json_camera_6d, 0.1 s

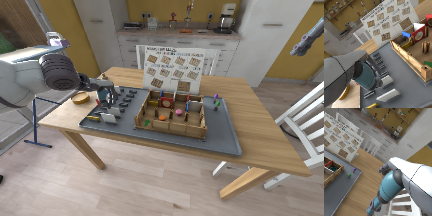R 449 -149 330, 0 74 67, 21 -66 73, 119, tips 21 -14 152, 30 130 154, 6 130 155. L -263 -24 576, 1 72 70, -20 68 -70, 14, tips 21 -41 154, 30 -75 155, 6 -75 154. Base. Head 12 42. Camera 478, 0 -74 -67
{"right": {"position": [0.449, -0.149, 0.330], "rotation": [-0.978, -0.139, 0.154, 0.208, -0.656, 0.726], "gripper": 0.119, "thumb": [0.021, -0.014, 0.152], "index": [0.030, 0.130, 0.154], "middle": [0.006, 0.130, 0.155]}, "left": {"position": [-0.263, -0.024, 0.576], "rotation": [0.979, 0.135, -0.153, -0.204, 0.684, -0.701], "gripper": 0.014, "thumb": [0.021, -0.041, 0.154], "index": [0.030, -0.075, 0.155], "middle": [0.006, -0.075, 0.154]}, "base": [0.000, 0.000, 0.000], "head": [0.209, 0.734]}

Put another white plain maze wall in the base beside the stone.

{"right": {"position": [0.449, -0.150, 0.330], "rotation": [-0.978, -0.139, 0.154, 0.208, -0.656, 0.725], "gripper": 0.119, "thumb": [0.021, -0.014, 0.152], "index": [0.030, 0.130, 0.154], "middle": [0.006, 0.130, 0.155]}, "left": {"position": [-0.263, -0.023, 0.577], "rotation": [0.979, 0.136, -0.153, -0.205, 0.684, -0.700], "gripper": 0.014, "thumb": [0.021, -0.041, 0.154], "index": [0.030, -0.075, 0.155], "middle": [0.006, -0.075, 0.154]}, "base": [0.000, 0.000, 0.000], "head": [0.209, 0.734]}
